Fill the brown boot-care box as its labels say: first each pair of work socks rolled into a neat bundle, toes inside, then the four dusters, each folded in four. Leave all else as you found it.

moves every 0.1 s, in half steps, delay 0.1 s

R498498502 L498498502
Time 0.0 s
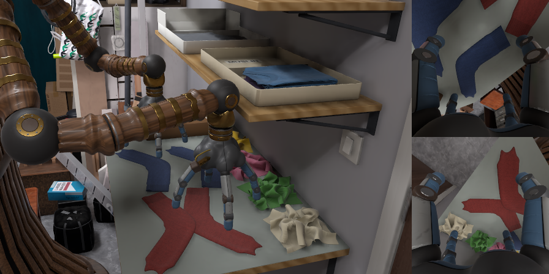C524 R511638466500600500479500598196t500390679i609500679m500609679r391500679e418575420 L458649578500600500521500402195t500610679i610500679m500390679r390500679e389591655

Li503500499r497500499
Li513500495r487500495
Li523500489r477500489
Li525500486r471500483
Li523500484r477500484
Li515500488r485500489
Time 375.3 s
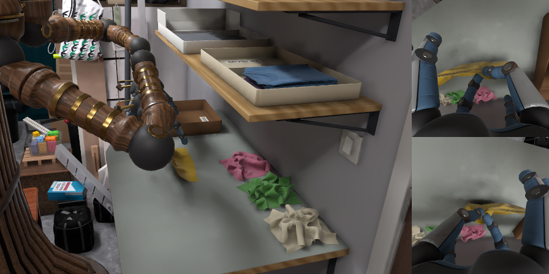C524 R458638566508598518534480592000t500499677i615500677m502517675r384500677e470595455 L451639611516598487437520575000t500519675i616500677m502500677r384500677e387569710

R482450485503498507500e503480490 L477444489493502505500
R484450487503500507500e510460487 L481446491493502505500
R487452492503500507500e514442486 L485448494495502505500
R493454495501498506500e512454488 L488450496495500505500
R495456495501498506500e507474495 L492452497495500505500
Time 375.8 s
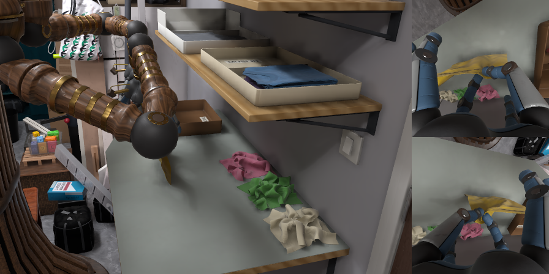C524 R453624564501598521534479592000t500499677i615500677m502517675r384500677e472585451 L445624609511598482437521575000t500519675i616500677m502500677r384500677e386562711

R495456495501500504500e506480499 L494454499495502505500
R497458495501500504500e506480503 L494454499495502503500
R497460495501500504500 L496454499497500504500
R497460495501500504500 L496456499497500504500e502476500
R498464498501498504500e502490500 L498462500497502504500e500480500
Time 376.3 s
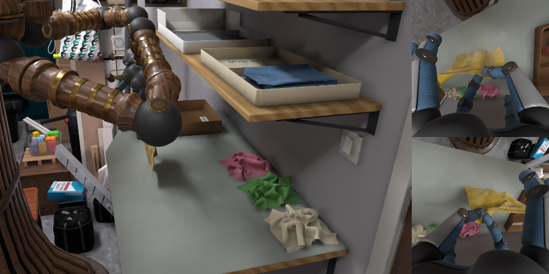C524 R452612563497597523535480592000t500499677i615500677m502517675r384500677e474578451 L444611608507597478436521574000t500519675i616500677m502499677r384500677e385556712

R498478498e504494503 L498476500498502502500
Re502498498
hold
hold
hold
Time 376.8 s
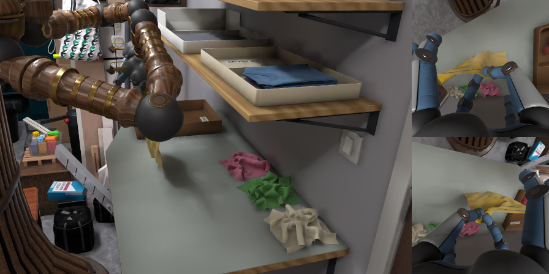C524 R452607563495597523534480592000t500499677i615500677m502517675r384500677e475576452 L443606608505597476437522574000t500519675i616500677m502499677r384500677e384553712

hold
L500498500
hold
hold
hold
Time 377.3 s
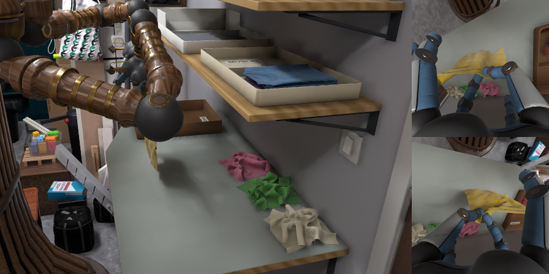C524 R452607563495597523534480592000t500499677i615500677m502517675r384500677e475576452 L443606609505597476437522574000t500519675i616500677m502499677r384500677e384553712

hold
hold
hold
hold
hold
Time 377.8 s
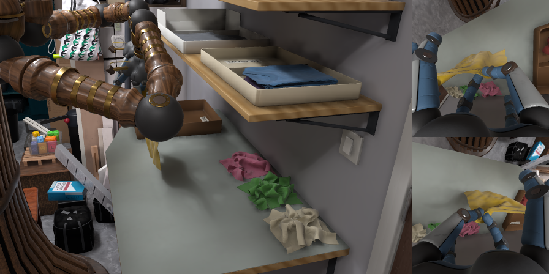C524 R452607563495597523534480592000t500499677i615500677m502517675r384500677e475576452 L443606609505597476436522574000t500519675i616500677m502499677r384500677e384553712

hold
hold
hold
hold
hold
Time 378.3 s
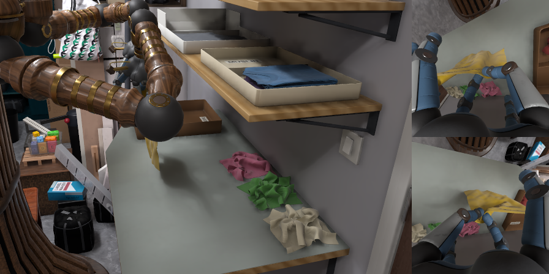C524 R452607563495597523534480592000t500499677i615500677m502517675r384500677e475576452 L443606609505597476437522574000t500519675i616500677m502499677r384500677e384553712

hold
hold
hold
hold
hold
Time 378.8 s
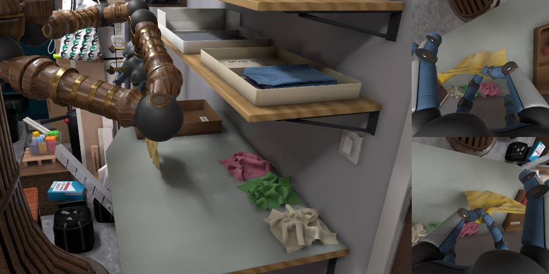C524 R452607563495597523534480592000t500499677i615500677m502517675r384500677e475576452 L443606609505597476437522574000t500519675i616500677m502499677r384500677e384553712

hold
hold
hold
hold
hold
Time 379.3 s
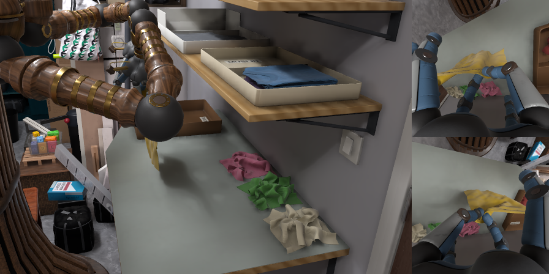C524 R452607563495597523534480592000t500499677i615500677m502517675r384500677e475576452 L443606609505597476436522574000t500519675i616500677m502499677r384500677e384553712

hold
hold
hold
hold
hold
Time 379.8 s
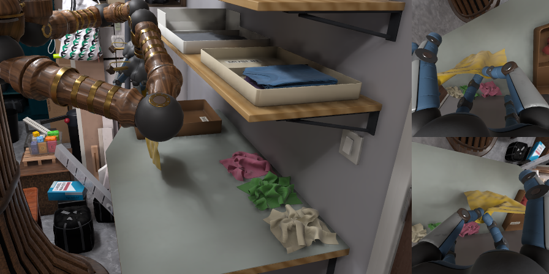C524 R452607563495597523534480592000t500499677i615500677m502517675r384500677e475576452 L443606609505597476436522574000t500519675i616500677m502499677r384500677e384553712

hold
hold
hold
hold
hold
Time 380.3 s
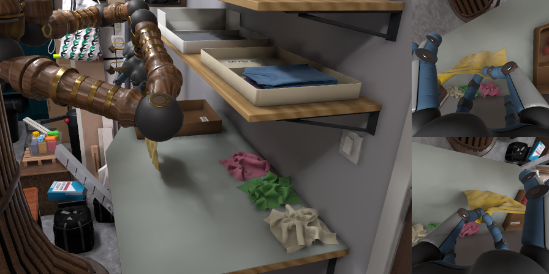C524 R452607563495597523534480592000t500499677i615500677m502517675r384500677e475576452 L443606609505597476436522574000t500519675i616500677m502499677r384500677e384553712

hold
hold
hold
hold
hold
hold
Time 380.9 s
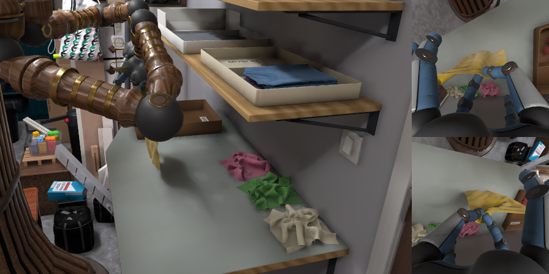C524 R452607563495597523534480592000t500499677i615500677m502517675r384500677e475576452 L443606609505597476436522574000t500519675i616500677m502499677r384500677e384553712

hold
R490510497500500502500 L492510497500500502500
R481518493 L484520496
R481522493500500502500 L484524496500500502500
R484524496499500504500 L486526496499500504500
R492526497500500502500 L490528497
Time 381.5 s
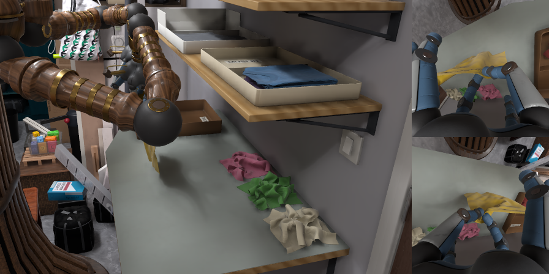C524 R448611562493597523535481592000t500499677i615500677m502517675r384500677e474579451 L441610608504597476436521574000t500519675i616500677m502499677r384500677e383555712

R498528498498500498500 L494530497500502502500e500514500
R502532498 L498532498502502500500
R504532499499500496500 L502532498502500498500
R508530499499500492500 L504534499503500496500
R512528500500500490500e495506493 L506534501505500495500
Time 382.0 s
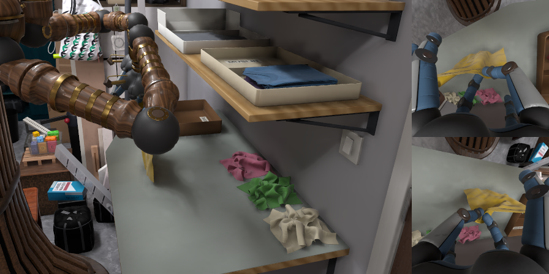C524 R449619563495597522535481592000t500499677i615500677m502517675r384500677e473584451 L440619608503597476436520574000t500519675i616500677m502499677r384500677e383560712

R520526503500502488500e497504493 L512532502505498493500
R526524504502502486500e497504495 L518528503506498489500
R530524504502502486500e497504495 L526526504506498487500
R532524505500502486500 L532524505504498486500
R532526505500502486500 L534526505504500486500
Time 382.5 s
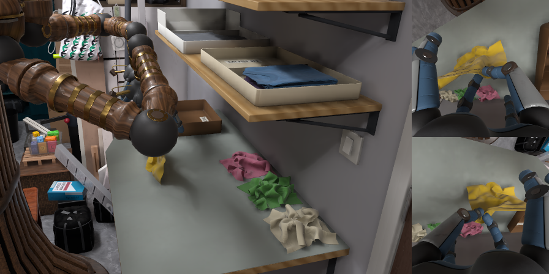C524 R456626564506597523534477591000t500499677i615500677m502517675r384500677e472585450 L446627609512597481437523574000t500519675i616500677m502499677r384500677e384563712

R530526504502502486500 L533528507506500485500
R528526504500500486500 L532526505506498485500
R528528504500500486500 L532526505506498487500
R528528504500502486500 L531528507506498487500
R528526502500502486500 L530526504506498487500
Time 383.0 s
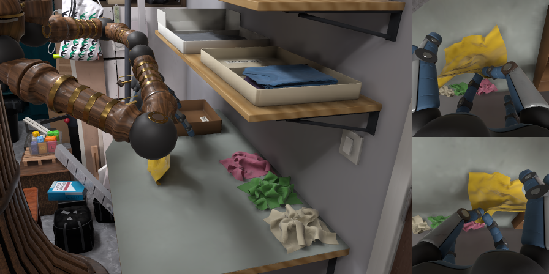C524 R465634566518596523531473591000t500499677i615500677m502517675r384500677e471587450 L456635611524596485439527575000t500519675i616500677m502499677r384500677e385568711

R528526504500502486500 L528526504506498487500
R526526504502502486500 L527526506506498487500
R524524504502500488500 L527526506506498489500
R524524502500500490500 L526524504506500489500e509514493
R524524502500502490500 L524524504503500490500e507510495
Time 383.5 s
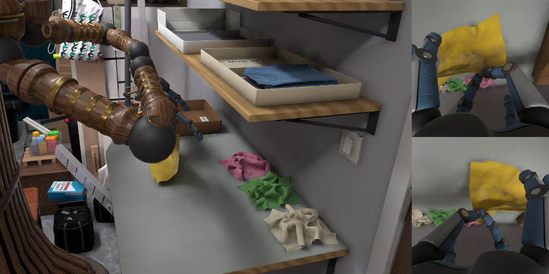C524 R473641568529593523529469590000t500499677i615500677m502517675r384500677e471589450 L464642613535593490441530575000t500519675i616500677m502499677r384500677e387574709

R520524503501502490500 L524524504503498490500e507516495
R520522503501500490500e498504498 L524522504503498490500e507520493
R520520501501500492500e498500498 L522520503503500492500e505520493
R518518501501502492500 L519520505503500492500e503518494
R516520502501500492500 L519522505503500492500
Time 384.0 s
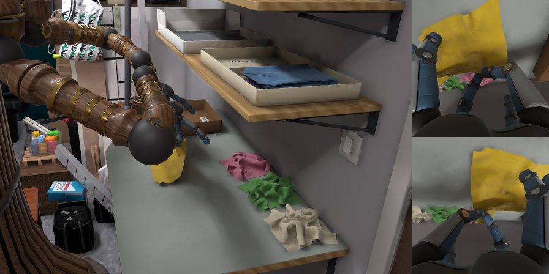C524 R480647569536590523528466590000t500499677i615500677m502517675r384500677e470590450 L471648614542590493443532575000t500519675i616500677m502499677r384500677e388577708

R518520503501500492500 L518520505503500492500
R516518500 L516518502503498492500
R508510499501500496500 L510512501
R502502498
hold
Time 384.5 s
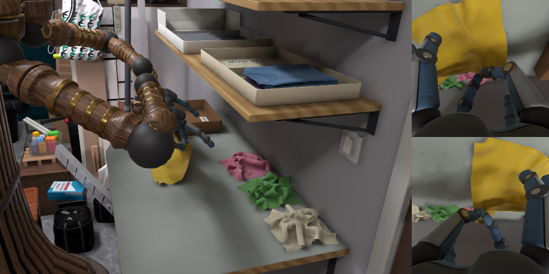C524 R484651570541588523526464590000t500499677i615500677m502517675r384500677e470592451 L475652615547588495444534575000t500519675i616500677m502499677r384500677e388582707

hold
hold
hold
hold
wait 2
R488504498497500504500 L490502500501502504500
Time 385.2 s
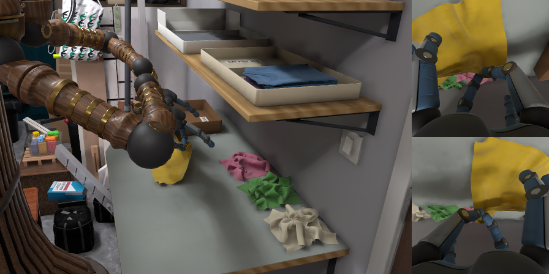C524 R484651570541588523526464590000t500499677i615500677m502517675r384500677e469593451 L475652615547588495444534575000t500519675i616500677m502499677r384500677e388582707

R478508501497500510500 L480506501500502510500
R475510502496500512500 L477510503500500512500
R473514502494500511500 L477512505500500514500
R472516500494500511500 L475514502500502514500
R472516500494500513500 L473514502500500514500
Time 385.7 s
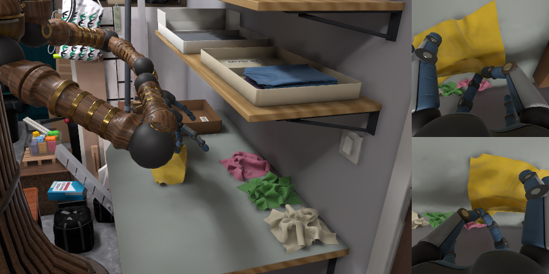C524 R478654571533592520529470591000t500499677i615500677m502517675r384500677e470594453 L470655616538592495441528576000t500519675i616500677m502500677r384500677e388581707

R470518499494500515500e504504517 L471516502500500514500
R468522499492500515500 L470518499502502516500
R468524499492498513500 L472520500502502516500
R470526499494498515500 L474522500502500516500
R470526499494500515500 L474524500502500516500
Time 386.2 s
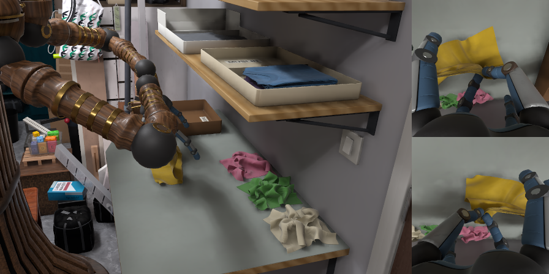C524 R469660571520597514532480593000t500499677i615500677m502517675r384500677e470597458 L462661616524597495438520576000t500519675i616500677m502500677r384500677e389580707

R472526498492500515500 L476524500502500516500e515496494
R476526498492500513500 L478522499502500516500
R478526499492500511500 L480522499502500514500
R480526497492500511500 L482522499500502514500
R482524497494498511500 L484520498500502514500
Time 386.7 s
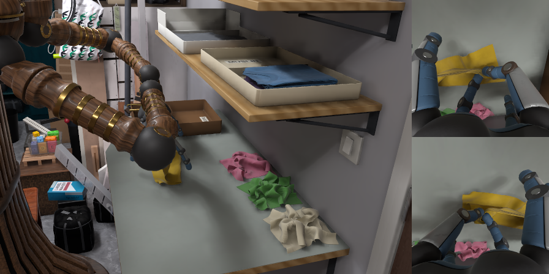C524 R462668571507599507534491594000t500499677i615500677m502517675r384500677e470601462 L456668616510599496436510576000t500519675i616500677m502500677r384500677e392580705

R484522498494498511500 L484520498502500512500
R486520496495500509500 L486518498502500510500
R492512497 L492510499
hold
hold
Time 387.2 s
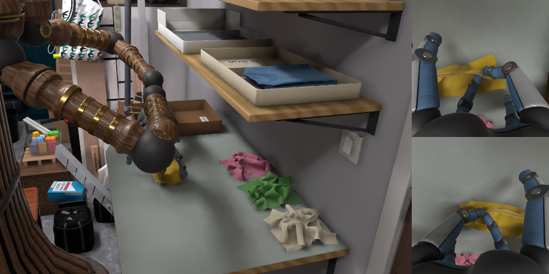C524 R459673571499600503534497594000t500499677i615500677m502517675r384500677e469604465 L453673616501600496436503577000t500519675i616500677m502500677r384500677e395582704

hold
R507490497501500496500 L504490499501500494500
R512480498503500490500e509482495 L510480501501500490500
R514474500506500489500 L512476502500500488500
R516474500504500488500 L512476502500500486500
R518474501504500486500 L512476502502500486500
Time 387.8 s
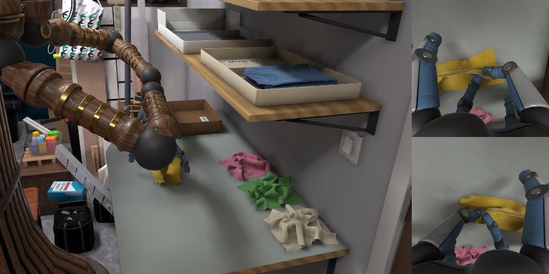C524 R461669572505600506534492594000t500499677i615500677m502517675r384500677e470601464 L455669617508600496436508576000t500519675i616500677m502500677r384500677e394581705

R518474501506500487500 L514478502502500486500
R520476501506500487500 L516478502500500484500
R522476501504500486500 L518476505500500484500e489490506
R524474502504500484500 L518474505501500482500e489488506
R526474504507500483500 L520474503501500480500
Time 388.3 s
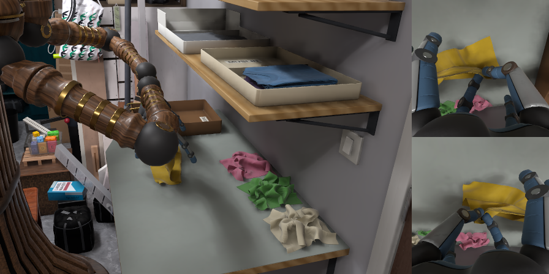C524 R468663573518598511533484593000t500499677i615500677m502517675r384500677e471598463 L460663618521598497437516576000t500519675i616500677m502500677r384500677e390579707

R526474504507500483500 L521474505501500480500
R528474502507500483500 L523472506501500478500
R532476503509500483500 L526476504499500478500
R534480505509500483500 L526484504499500478500
R535490507507500483500e503490494 L529494506503500480500
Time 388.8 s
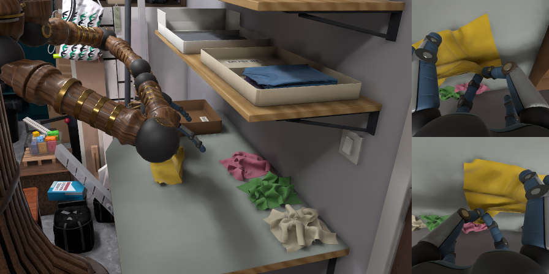C524 R477656575533593517530473592000t500499677i615500677m502517675r384500677e472594461 L467657619540592497441527576000t500519675i616500677m502499677r384500677e385579709

R537502508504500486500e502494498 L531502507504500486500
R538514506503500490500e498502500 L516510500500500498500
R534524505503500492500e496508497 L496516497499500510500
R518528503500500500500 L481520495500500516500
R498528500497500510500 L471522494499500518500
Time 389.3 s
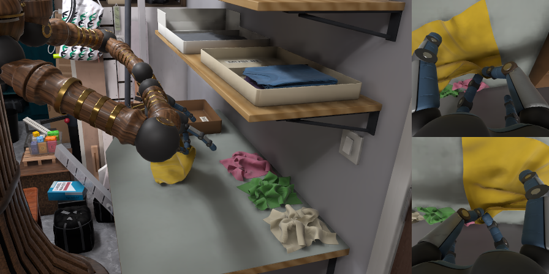C524 R487659578541589520527467591000t500499677i615500677m502517675r384500677e472594461 L471660620541591498442528576000t500519675i616500677m502499677r384500677e385582708

R482526495494500515500 L469524493499502520500
R475528492493500519500 L471524494499502520500
R471528492493500521500 L475522494501500518500
R471526492491500521500 L477520492501500518500
R473524492489500521500 L479518493501500518500
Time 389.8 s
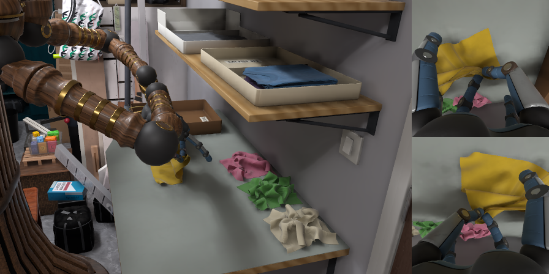C524 R481667577526595514531478592000t500499677i615500677m502517675r384500677e471597463 L463667619524597498438517576000t500519675i616500677m502499677r384500677e389581706

R475522492489500521500e503502519 L481518495501500518500
R477522492491500519500e504502517 L482518495501502518500
R479520493491500519500 L483518493502502516500e526496490
R481520493491500517500 L484518496500500512500
R483520493494500513500 L486518496500500510500
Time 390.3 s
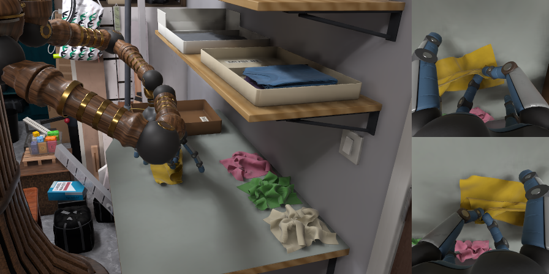C524 R474673575508600506534492594000t500499677i615500677m502517675r384500677e472599467 L458673618508600498436507577000t500519675i616500677m502500677r384500677e395581704

R483522493494500511500 L486520496500500510500
R485520494495500509500 L488518496500500510500
R488512496497500506500 L492510497
R494504497
hold
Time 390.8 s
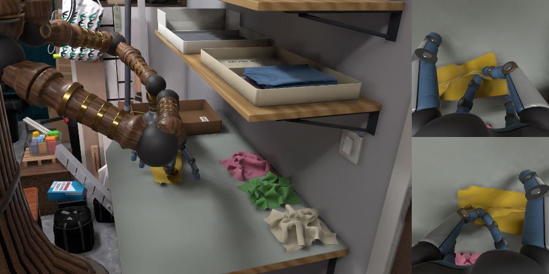C524 R470678575500600502535498594000t500499677i615500677m502517675r384500677e471602469 L455678617501600498435502576000t500519675i616500677m502500677r384500677e397584702

hold
R502486498503500496500 L504488501501502496500
R504472499503500490500 L508478501501502492500
R506464499504500488500 L510474501500500490500
R508464499506498489500 L510472501500500490500
R512466500506500487500 L512472502501500490500
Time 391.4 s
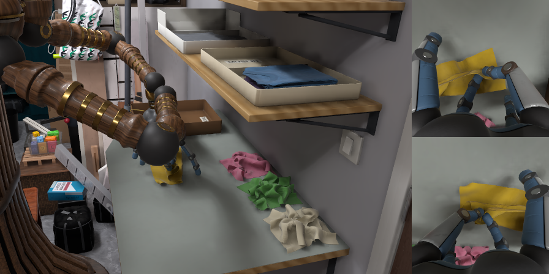C524 R471673575505600504534494594000t500499677i615500677m502517675r384500677e471600468 L457674617505600498436505577000t500519675i616500677m502500677r384500677e396582703

R514466498506502485500 L514472502502500488500
R518464501507502483500e507478491 L516472502500500486500
R522464501509504479500 L516472502500500486500
R526464504512506475500 L516472502500500484500
R532466505512506475500 L518472503501500480500
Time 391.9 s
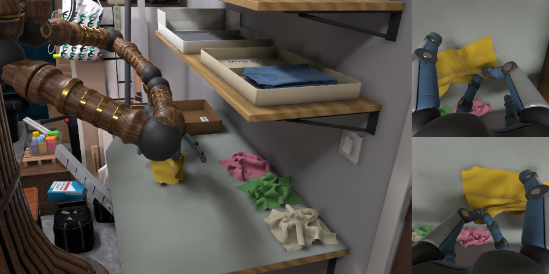C524 R477664576521597511534482592000t500499677i615500677m502517675r384500677e473595465 L462667618516599498437512577000t500519675i616500677m502500677r384500677e394580705

R534476505512506475500 L519472505501500478500e482494509
R533488507511508479500 L519474505502500476500e480498509
R533498507510508485500 L518478503502500476500e481504507
R536506505507508491500 L518484503501500480500
R534510505507508493500 L520492503501500482500
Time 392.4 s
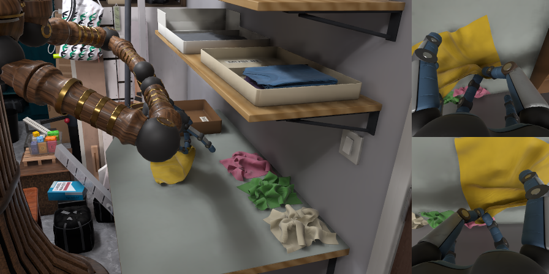C524 R487658579540590519535466587000t500499677i615500677m502517675r384500677e472595462 L468660619536593499440524577000t500519675i616500677m502499677r384500677e389579707

R532514505507508493500 L520498503501500482500
R530518504505508495500e496512501 L520500503500500484500
R526520504505506497500e497508504 L518500503500500486500
R516514502 L510500501501500490500
R504504499502502498500
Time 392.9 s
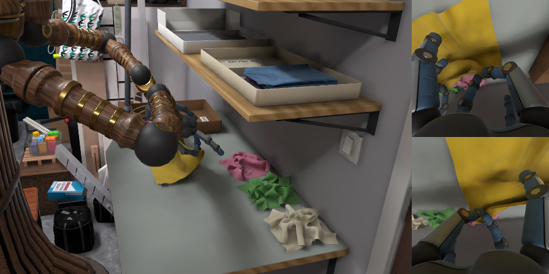C524 R496662581546587520539460583000t500499677i615500677m502517675r384500677e471598463 L474660620549587500444532576000t500518675i616500677m502499677r384500677e385583708

L498498498
R499500496
hold
hold
R489494494497500504500 L492496499499500506500
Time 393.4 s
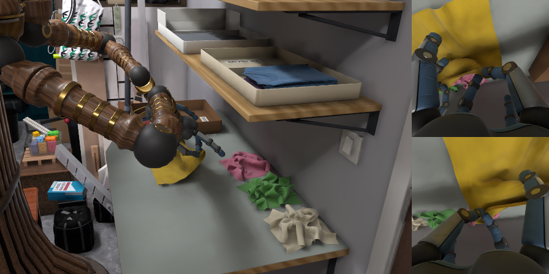C524 R496663581546586521540459582000t500499677i615500677m502517675r384500677e471599462 L475660620551586500445533577000t500518675i616500677m502499677r384500677e384584708

R475490492497502506500 L486494498498500514500
R469490489499502508500 L484494498500502516500
R469492489499502510500 L482496495500502516500
R467494489497504510500 L479502493499500518500
R465496491496504512500e501500504 L475508494499500518500
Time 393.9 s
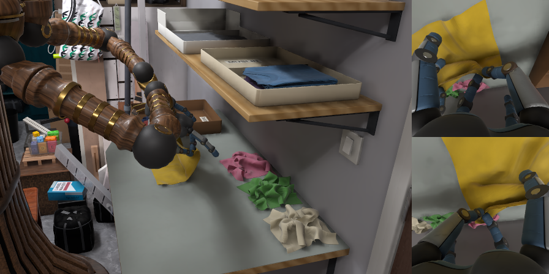C524 R490661579541589519544463582000t500499677i615500677m502517675r384500677e470599462 L471659620540592499441527576000t500519675i616500677m502499677r384500677e387580708

R461502490495502518500e501500504 L473514494499500518500
R461506488493502519500 L471518494499500520500
R461514488493504521500 L471520492499502520500
R461520488492504523500 L473520492499502520500
R463522488492502523500 L475522494499500520500e524494489
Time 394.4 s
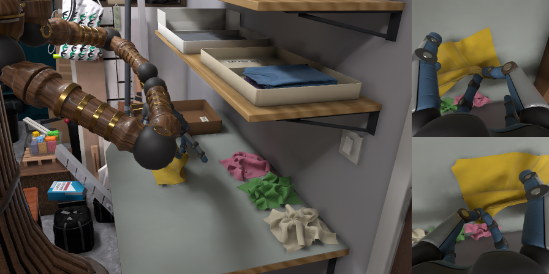C524 R479663576526596513552475582000t500499677i615500677m502517675r384500677e470601463 L463665618522597497438516576000t500519675i616500677m502499677r384500677e391579706

R467524489490500523500 L477522494499500520500e522500489
R469526491491500521500 L479522493501500518500e524504487
R473528492493500521500 L481522493502502516500
R477526492493500519500 L484522496500502514500
R483526493492500515500 L486522496500500512500
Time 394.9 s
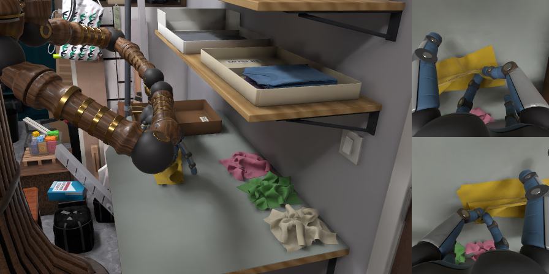C524 R470671574506600506555492583000t500499677i615500677m502517675r384500677e469605466 L457672617505600497436505577000t500519675i616500677m502500677r384500677e396579704

R484526496492500513500 L488520496500500510500
R486524496494500511500 L490518497501500508500
R492514497 L494510497501500506500
L496502497
R499498496500500500500
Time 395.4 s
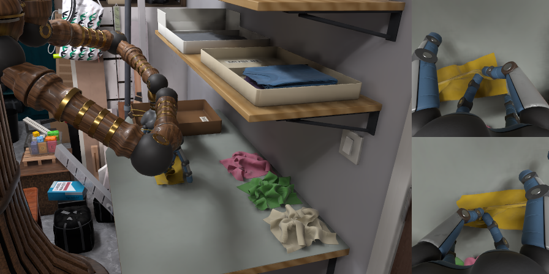C524 R467676574496600501556501583000t500499677i615500677m502517675r384500677e467608469 L455676616497600497436500577000t500519675i616500677m502500677r384500677e399582702

hold
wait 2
Rt500524482i501500500m498468478r499500500 L498498500t500480487i500500499m498534470r499500500
R498498498500498500500t500509491i510500496m498480487r491500496e504492501 Lt500490493i509500495m498517484r491500496
Rt500483501i520500489m498503499r483500491 L496498499t500506500i517500491m498482501r483500491
R497498495500498500500t500466503i526500483m498519503r474500483 Lt500517503i523500486m498469503r477500485
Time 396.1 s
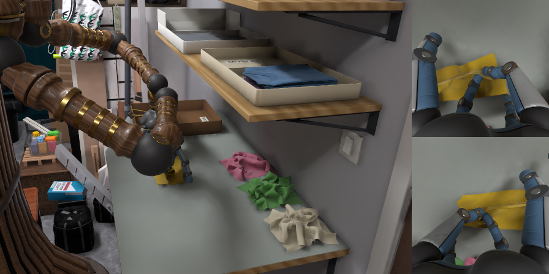C524 R467676573496600501555501583000t500498677i618500676m502517675r382500676e468607469 L454676617497600497436500577000t500518675i617500676m502499677r382500676e399582702

R497498495500498500500t500470502i522500484m498524505r478500485 L496498497t500521506i522500485m498462504r480500486
R496498497500498500500t500477501i513500490m499520505r485500488 Lt500514504m500472502r485500488
R496498497500496500500t500492500i506500495m499508502 L496498497i509500493m500487500
L496496499m500497500
R495496495500496500500r499500499 L494494499t500499500
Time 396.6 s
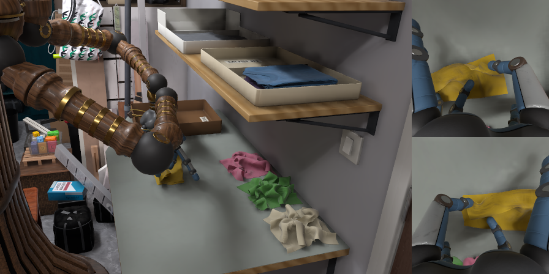C524 R466676573496600501553502585055t500463679i645500658m500537679r355500658e468607468 L454676617497600497436500577055t500537679i645500659m500463678r356500659e398582702

R491492491500492500500t500501500 L490492499
R491490491502490500500 L488490500
R492488489502490498500 L490488500
R493478481500490498500 L488480500500500498500
R494468473501488496500 L486470502501500496500
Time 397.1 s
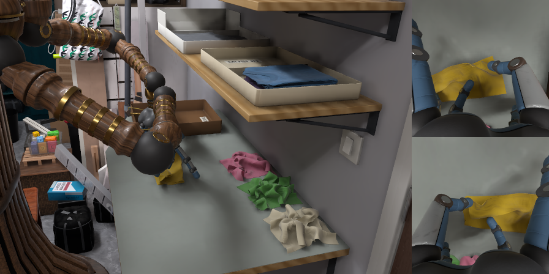C524 R465674571496600501547501588055t500463679i646500657m500537679r354500657e468606466 L452674617497600497436500577054t500536679i646500658m500463679r355500657e397581703

R495464469501488496500 L486466502501500496500
R495466467501488496500 L486466502501500496500
R501468466500490498500 L491466505
R510470463500494500500e501474466 L495466507e499474506
R514472462500496500500 L497468510
